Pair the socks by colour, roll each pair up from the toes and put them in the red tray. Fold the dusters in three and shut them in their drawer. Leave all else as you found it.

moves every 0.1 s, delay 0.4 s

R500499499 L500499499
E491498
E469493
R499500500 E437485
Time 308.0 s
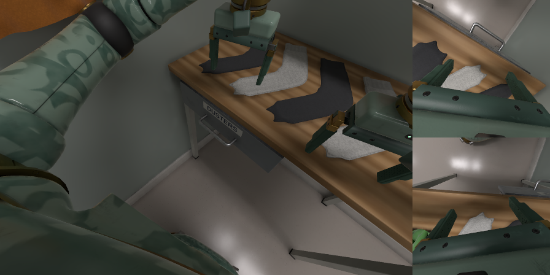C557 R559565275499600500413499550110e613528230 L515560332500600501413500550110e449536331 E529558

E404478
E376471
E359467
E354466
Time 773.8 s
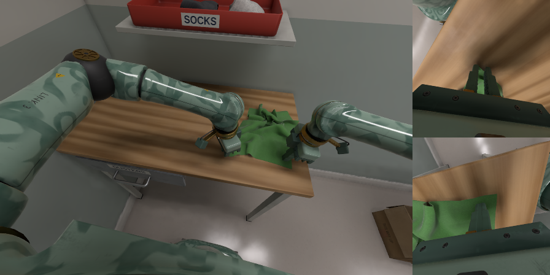C554 R567622312487599503479500402000e618552256 L514620319509600503471500596013e440544317 E511554

L506498505500516500500
L506498506500515500500
L506499505500512499500
L504500504500509499500
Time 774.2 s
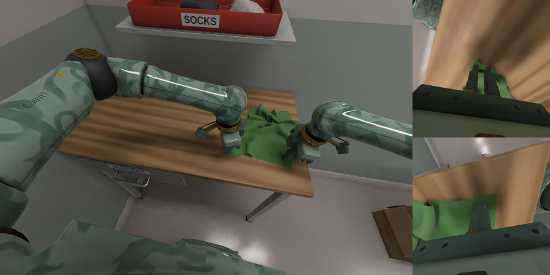C554 R567622312487599503479500402000e618552256 L516618321509600500493500600013e441544317 E511554

L502500502500505500500
hold
hold
hold
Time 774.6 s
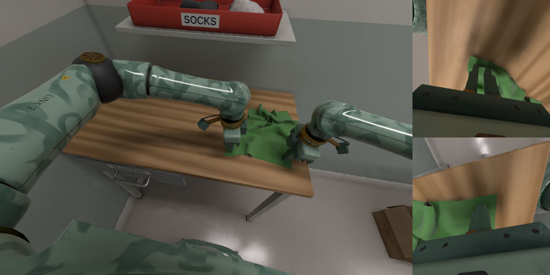C554 R567622312487599503479500402000e618552256 L518618323510600498511501599013e443546317 E511554

L500501500500501499500
L499505501501504496500
R499501499 L499508502501505496500
L500509502500505497500
L502509501500504499500
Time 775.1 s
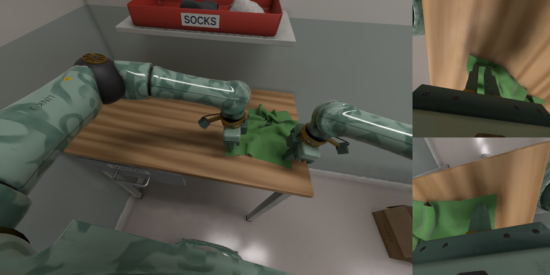C554 R567622312487599503479500402000e618552256 L519618324510600498513501599013e443546317 E511554

L501508500
R500502499
L499502500
L500497500
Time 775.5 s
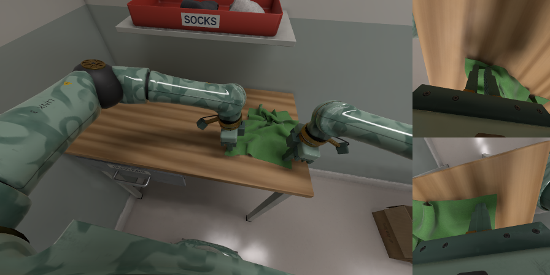C554 R567622312487599503479500402000e618552256 L519620324514599498520499598013e442549316 E511554

R500501499
R499501499 L500500499
R498501498 L498501498
R497501496 L496502496
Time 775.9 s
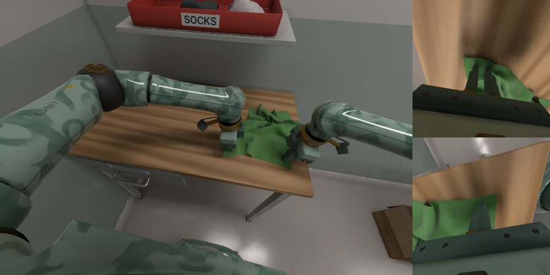C554 R567622312486599503479500402000e618552256 L519622324514599498520499598013e442550316 E511554

R496501494 L495502494
R494501492 L494501493
R493501491500499501500 L492501492
R492501491 L490502491
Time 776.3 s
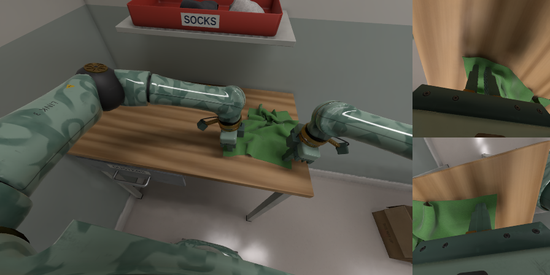C554 R567622311487599503479500402000e618552256 L518622324514599498520499598013e441550316 E511554

R492500490 L489502490
R491500489 L489502489
R491501489 L489502489
R492501489500499500500 L488502489
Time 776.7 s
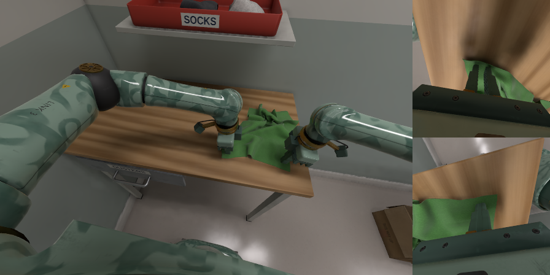C554 R564622309486599503480500402000e618552255 L516623321514599498520499598013e438550316 E511554

R492500490 L488502489
R492500490 L489503489
R491500490499499500500 L489503489
R492500490 L488502489
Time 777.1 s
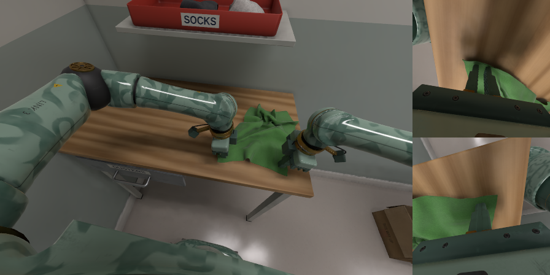C554 R561622305486599503480500402000e618552254 L511623317514599498520499598013e433550316 E511554

R491501490 L488503489
R492501490 L488503488
R492500489500499501500 L488502488
R492500489 L488503489
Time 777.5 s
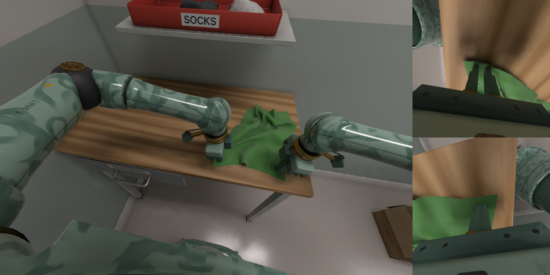C554 R557622301486599502481500402000e618553255 L507623313514599498520499598013e429549316 E511554

R491500490500499500500 L488503489
R491500490 L488503488
R491500490500499500500 L488503488
R492500490 L489503489
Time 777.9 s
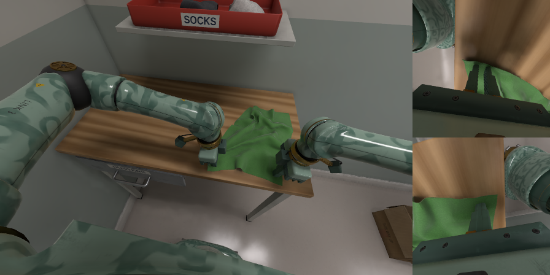C554 R554622297486599502482500402000e618553254 L502623309514599498520499598013e425549316 E511554

R492500491 L489503489
R493500492 L490502491
R494501493 L491503492
R495501494500499500500 L493503493
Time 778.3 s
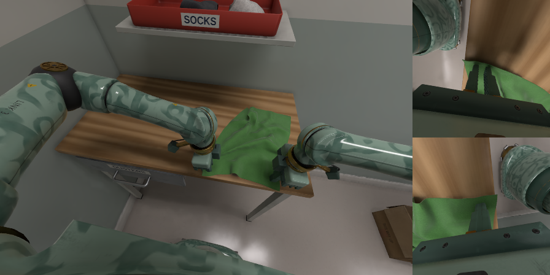C554 R550622293486599502483500401000e618554255 L498623305514599498520499598013e421549315 E511554

R496501495 L494502494
L496502496
R499501498
hold
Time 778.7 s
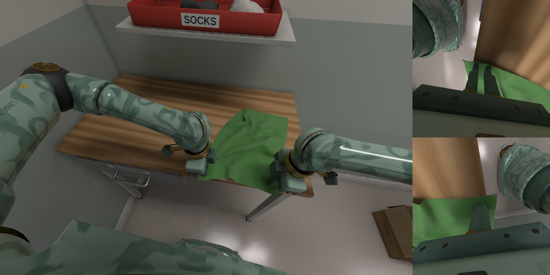C554 R548622290486599503483500401000e617554255 L495623302514599498520499598013e418549315 E511554

hold
hold
R499495498 L499497498
R499490497500500500510 L498492497499500501504
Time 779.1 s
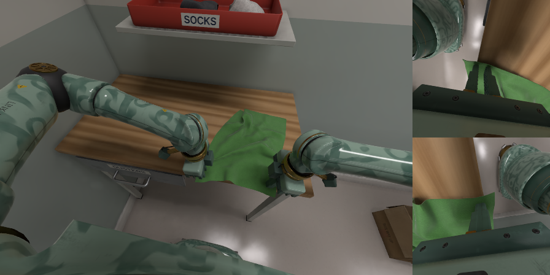C554 R547622289486599503484500401000e617555255 L493623301514599498520499598013e417549314 E511554

R500487498501501499500 L499488497501500501500
R501487498502502498512 L499488497503500501508
R502489498504503496500 L499489498505500502500
R503491498505503495508 L499491500506500503505
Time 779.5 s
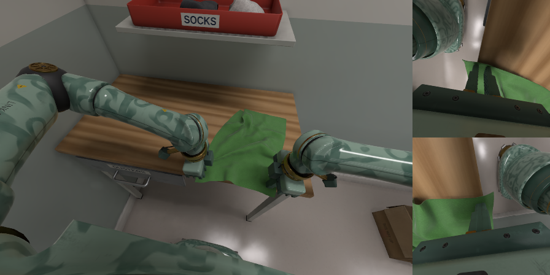C554 R547621288486599502484500401000e617553255 L493622300514599498520499598014e417548314 E511554

R503494499504503496500 L499494500506500503500
R503497500504502496500 L499496500504500503500
L500498499502500502500
L500499499
